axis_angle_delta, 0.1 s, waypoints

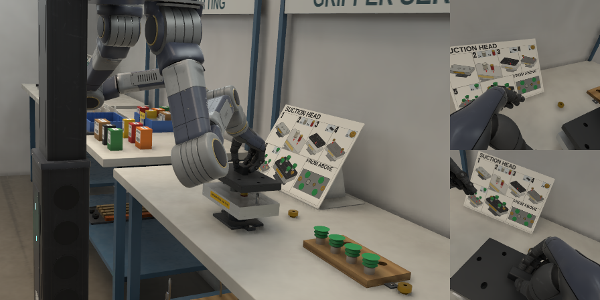R 357 -60 164, 0 34 -94, 100 3 1, 12, tips 15 32 124, 21 59 126, 4 59 125, -12 59 122, -28 54 109. L 420 163 215, -5 -60 -80, -100 9 0, 96, tips 15 12 123, 21 -106 124, 4 -106 125, -13 -107 122, -28 -104 102. Base. Camera -358 -1336 514, 45 87 -21, 89 -45 6

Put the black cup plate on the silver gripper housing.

right position: 0.0 0.0 0.0; rotation: -0.42 -0.81 0.41 0.3; gripper: 0.0; thumb: 0.2 2.4 -0.9; index: -0.1 -1.5 -0.5; middle: 0.0 -0.6 -0.3; ring: 0.0 -0.3 -0.1; little: 0.0 0.0 0.0
left position: 0.0 0.1 0.0
base: 0.0 0.0 0.0
